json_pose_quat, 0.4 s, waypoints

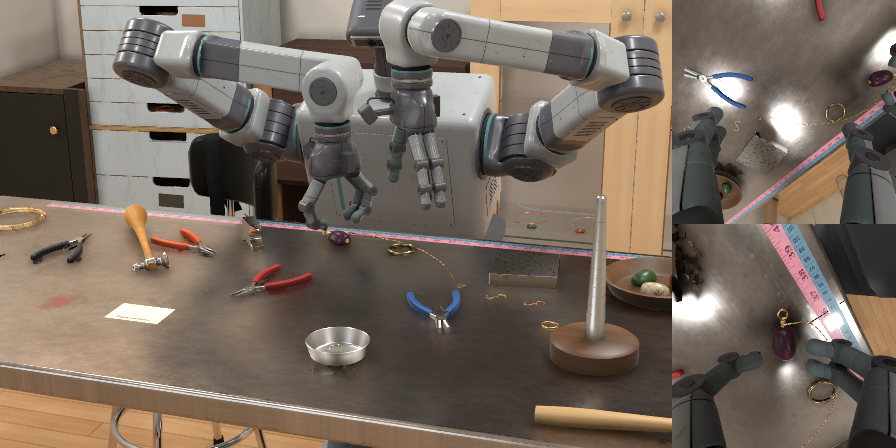R 459 2 34, -3 2 -100, -84 54 4, 42, tips 0 -30 129, 12 29 130, -12 29 130. L 578 166 148, 0 0 -100, -77 -63 0, 126, tips 0 75 145, 12 -74 147, -12 -74 147. Camera 2113 618 617, -89 -33 -31, -34 94 -3
{"right": {"position": [0.459, 0.002, 0.034], "rotation": [0.010, 0.478, -0.878, -0.017], "gripper": 0.042, "thumb": [0.000, -0.030, 0.129], "index": [0.012, 0.029, 0.130], "middle": [-0.012, 0.029, 0.130]}, "left": {"position": [0.578, 0.166, 0.148], "rotation": [0.001, -0.904, 0.428, 0.000], "gripper": 0.126, "thumb": [0.000, 0.075, 0.145], "index": [0.012, -0.074, 0.147], "middle": [-0.012, -0.074, 0.147]}}

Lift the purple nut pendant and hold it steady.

{"right": {"position": [0.458, 0.002, 0.002], "thumb": [0.000, -0.030, 0.130], "index": [0.012, 0.029, 0.131], "middle": [-0.012, 0.029, 0.131]}, "left": {"position": [0.577, 0.166, 0.148]}}
